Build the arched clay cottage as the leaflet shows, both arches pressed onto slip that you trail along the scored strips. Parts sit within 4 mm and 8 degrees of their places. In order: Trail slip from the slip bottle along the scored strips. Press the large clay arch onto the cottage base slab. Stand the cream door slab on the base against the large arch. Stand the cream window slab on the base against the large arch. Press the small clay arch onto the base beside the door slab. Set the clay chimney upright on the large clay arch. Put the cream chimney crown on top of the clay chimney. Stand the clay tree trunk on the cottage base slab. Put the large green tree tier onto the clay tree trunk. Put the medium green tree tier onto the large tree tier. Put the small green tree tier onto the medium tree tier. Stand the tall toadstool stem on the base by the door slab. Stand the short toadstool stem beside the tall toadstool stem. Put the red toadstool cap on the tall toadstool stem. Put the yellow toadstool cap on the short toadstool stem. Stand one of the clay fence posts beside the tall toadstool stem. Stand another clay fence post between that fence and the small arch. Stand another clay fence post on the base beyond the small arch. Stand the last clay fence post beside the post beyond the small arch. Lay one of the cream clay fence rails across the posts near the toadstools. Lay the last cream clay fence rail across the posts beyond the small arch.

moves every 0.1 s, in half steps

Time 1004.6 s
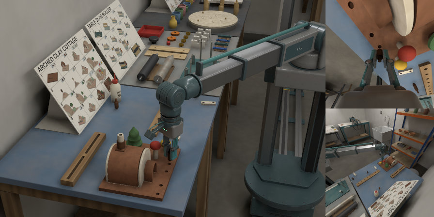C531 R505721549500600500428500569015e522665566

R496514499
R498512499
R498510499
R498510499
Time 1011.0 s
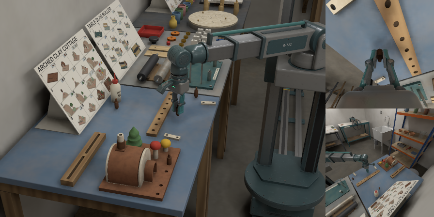C531 R513720624500600500429500571015e535665636

R488420414500504500500
R487434394500506500500
R485450383501506498500
R484462376498506499500
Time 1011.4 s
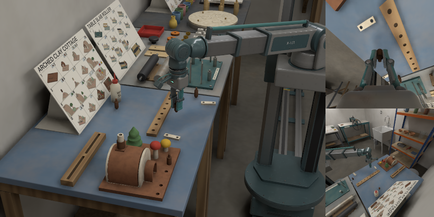C531 R511708607500600500432500573015e532654621

R482470373498506499500
R483476371498506499500
R484480369500506500500
R482486369500506500500
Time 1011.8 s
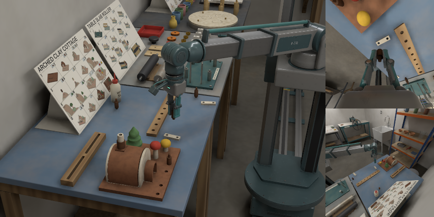C531 R508703586500600500434500576015e528650601

R482492369500506500500
R482500369498506499500
R483510371498506499500
R482522373500508500500
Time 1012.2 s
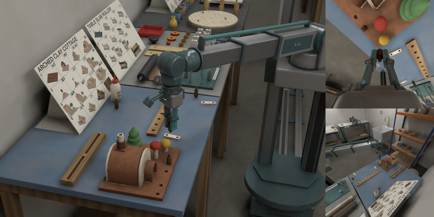C531 R505703563500600500437500578015e523649580

R484538380
R485554389499506502500
R489566412
R492568437497504501500
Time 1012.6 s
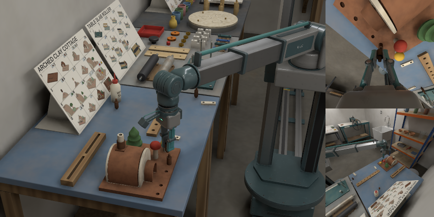C531 R503711544500600501440500580015e520656562

R495558462
R498546478
R500526489500500500500
hold
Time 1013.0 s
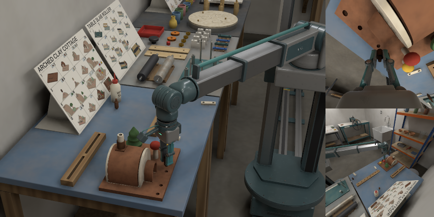C531 R502719539500600500441500581015e519664557

R500504500
hold
hold
R500506500499500502500
R499512497499500504500
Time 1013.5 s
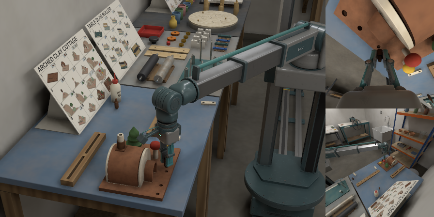C531 R502720539500600500441500581015e519664557

R501516496
R501514496499500504500
R501512498
R498510499
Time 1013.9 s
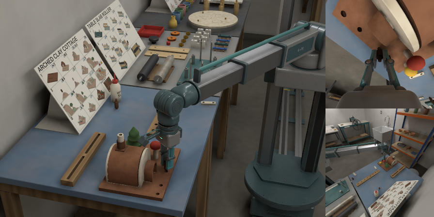C531 R502722538498600499441499581015e521667557

R498510499
R500512500
R500514500
R502514501
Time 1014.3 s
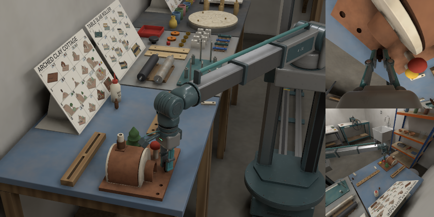C531 R502724538497600499441499581015e521668557

R499514502
hold
hold
R499504502500500500511
hold
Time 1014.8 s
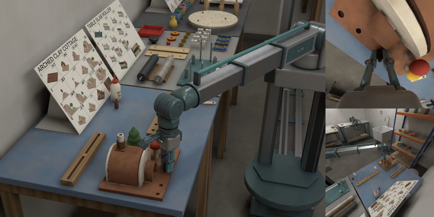C531 R502725538498600499441500581015e521669557

hold
hold
hold
hold
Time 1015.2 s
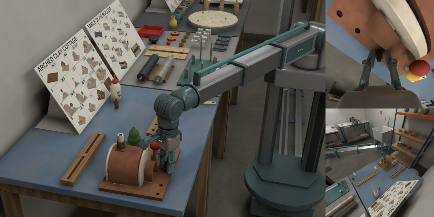C531 R502726538497600499441500581026e521670557

hold
hold
R500470500
R499442502
R496414509
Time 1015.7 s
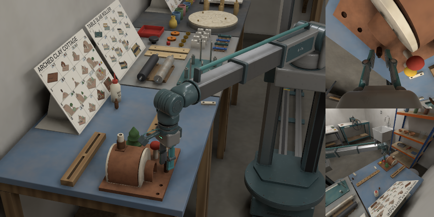C531 R502720538497600499441500581026e521666557

R489408524501502498509
R472420556501506498500
R457438589501510498500
R445464614500514500500
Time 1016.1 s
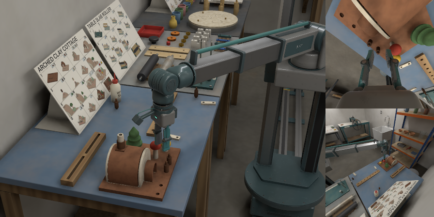C531 R497707549498600499444500583035e517654564

R439480624500518500500
R438492628500520500500
R438498628501520498500
R437498630501520498500
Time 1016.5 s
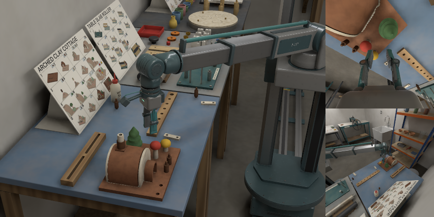C531 R486705570498600499454500589035e508652584

R437500630501520498500
R437500630500522500500
R438500628502522501500
R438498628503520499500
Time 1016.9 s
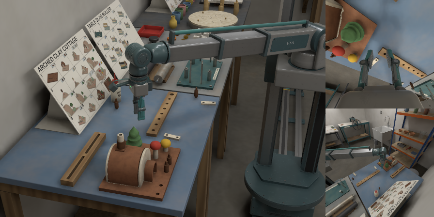C531 R476705592499600499465500594035e499652603

R437498630503520499500
R437498630501520498500
R437500630500520500500
R436500627500520500500
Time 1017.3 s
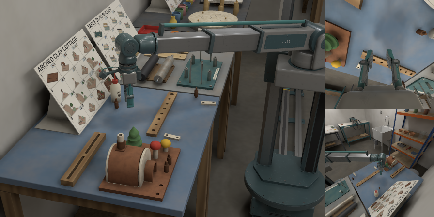C531 R465705614500600499476501597035e489651623

R436500627500520500500
R436506627503520499500
R439514624503520499500
R447530610502516501500
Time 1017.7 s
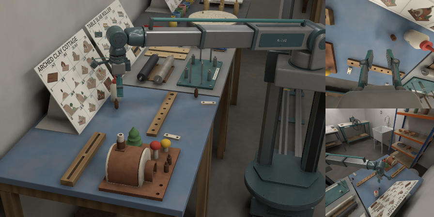C531 R454706636500600500488500599035e479652642

R457542589500510500500
R474546556
R486542531500502500500
R495528513
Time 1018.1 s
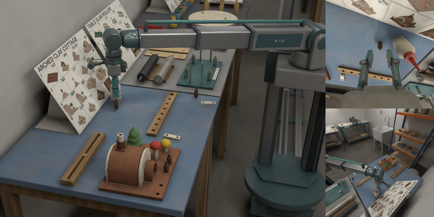C531 R450714646500600500491501600035e473658652

hold
R500504500
hold
hold
R501516498
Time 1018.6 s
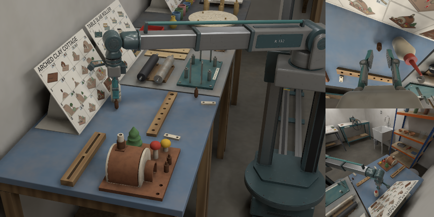C531 R449715646500600500491500600035e473660653

R501534496
R501550496
R501556498
R500550500
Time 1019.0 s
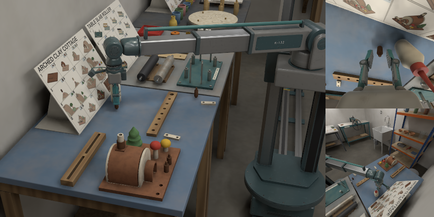C531 R450723645500600500491500600035e474666652

R500538500
R500520500
hold
hold
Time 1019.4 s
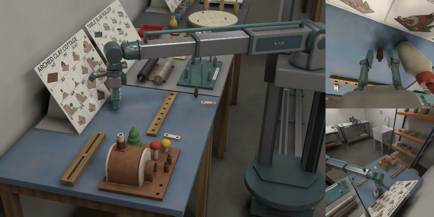C531 R450727645500600500491500600035e474670652

R500500500500500500465
hold
hold
hold
hold
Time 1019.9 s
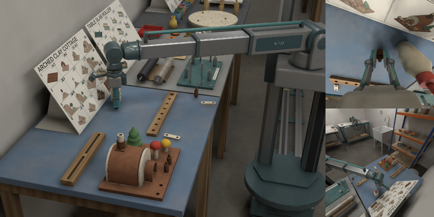C531 R450726645500600500491500600016e474670652

hold
hold
hold
hold
hold
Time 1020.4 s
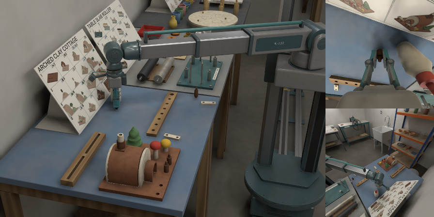C531 R450726645500600500491500600015e474670652

R500474500
R501444498
R504408491
R508386479
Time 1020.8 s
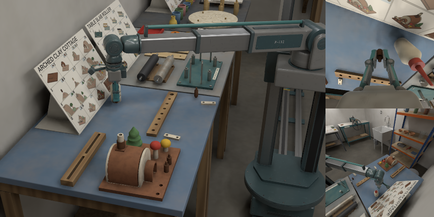C531 R450716645500600500491500600015e474664652

R514378463500502500500
R522380444500504500500
R531398420
R539420399500504500500
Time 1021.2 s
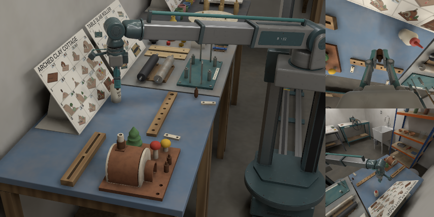C531 R454697634500600500493500600015e477646644

R544448386501504498500
R547470377500504500500
R550484371500504500500
R550492369500504500500
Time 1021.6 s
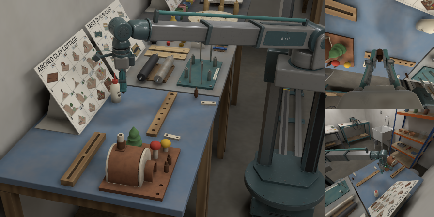C531 R462691613500600500496500600015e483639626

R550494369500504500500
R550494371498504499500
R550494369498504499500
R550494369498504499500
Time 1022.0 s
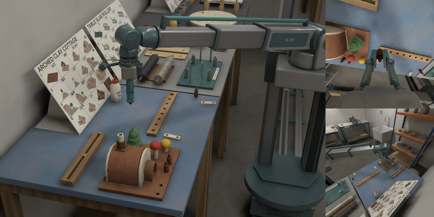C531 R470690591500600500498500600015e491638606

R550494369500504500500
R550494369500504500500
R550494369500504500500
R550496369498504499500
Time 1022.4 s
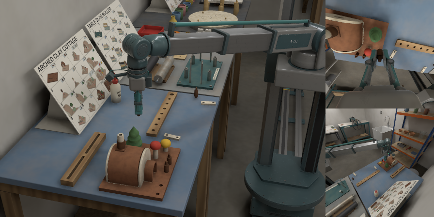C531 R479689569500600500500500600015e498637586

R550496369498504499500
R550498371498504499500
R550506371500504500500
R549522373500504500500
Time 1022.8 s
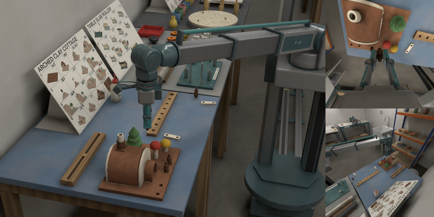C531 R487690547500600500503500600015e505637566

R546544381500504500500
R542566392500504500500
R536588407498504499500
R529604423498504499500
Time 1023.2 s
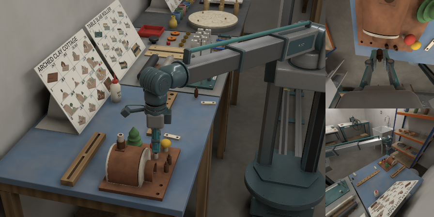C531 R494701529500600500505500600015e511646548

R522604442
R515596461
R510574474
R508554486
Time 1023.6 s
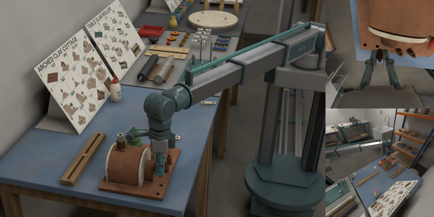C531 R497717522500600500506500600015e513661541

R503530493
hold
hold
R500500500
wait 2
R501506498501500503500
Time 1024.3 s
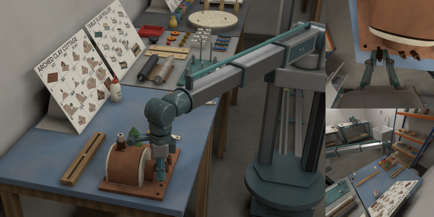C531 R497720521500600500506500600015e514664540

R502510494500500504500
R502514494500500504500
R502514494500500504500
R501512496
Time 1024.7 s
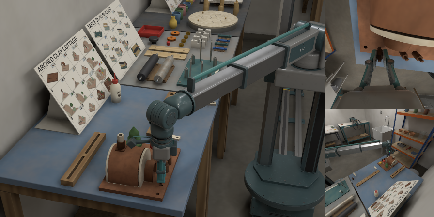C531 R498722520498600500506500600015e515666539

R501512498
R501512498
R500512500
R500514500
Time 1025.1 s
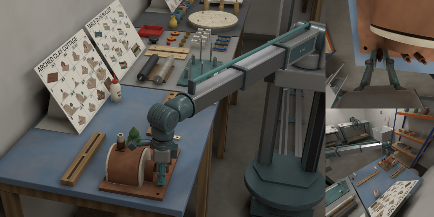C531 R498724520497600500506500600015e516668539

R500512500
R500510500
hold
hold
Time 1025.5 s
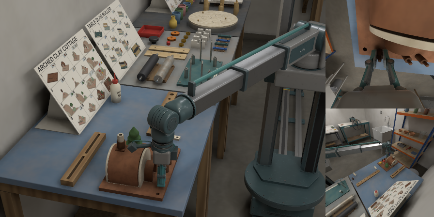C531 R498725520497600500506500600015e516669539

R500502500500500500511
hold
hold
hold
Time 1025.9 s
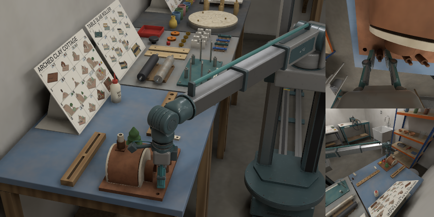C531 R498725520497600500506500600026e516669539

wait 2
R500472500
R501444503
R503416510
R507408526500500500509
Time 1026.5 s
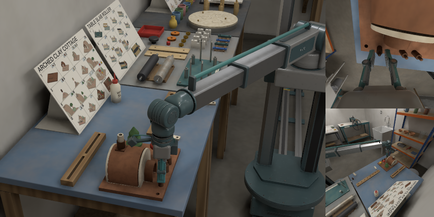C531 R498718520497600500506500600026e516663539

R514420559
R522438594
R529462620
R533480633501502498500
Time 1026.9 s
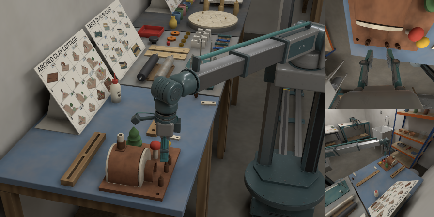C531 R501706534497600500506500600035e519652552

R536492636
R535496638
R535498638
R534500640
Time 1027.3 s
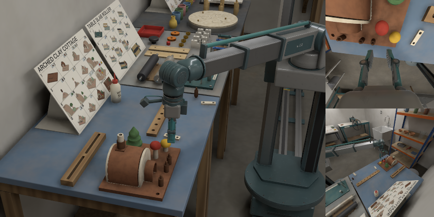C531 R507705557498600500507500600035e526651574

R534500640
R534500640
R535498638501502498500
R533498637
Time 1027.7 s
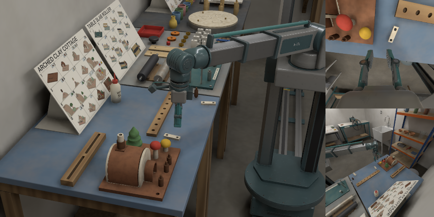C531 R513705581498600500507500600035e533652597

R533498637
R534500640
R534500640
R535500638
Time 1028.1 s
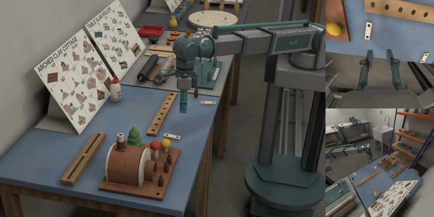C531 R518705605499600500508500600035e539652619

R535500638
R535500638501502498500
R535500638
R533498637
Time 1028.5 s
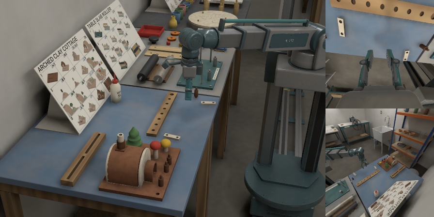C531 R524705628499600500508500600035e546652640

R535498638
R535500638
R535508638
R533516633
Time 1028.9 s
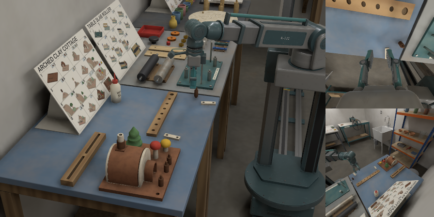C531 R530705652500600500509501600035e553653661

R528530616
R522542592
R514546559
R507542531
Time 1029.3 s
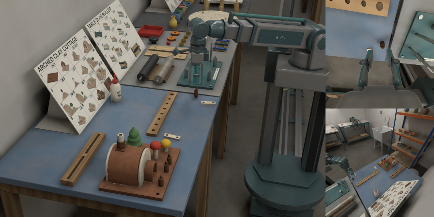C531 R534711669500600500508500600035e558658676

R504528512
hold
hold
hold
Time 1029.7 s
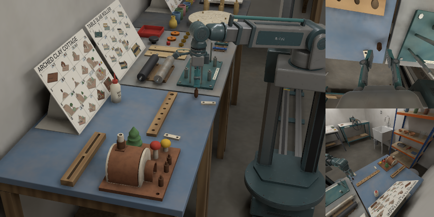C531 R535715670500600500509500600035e559661677

R500516500
R501534498
R503550499501502498500
R503556499
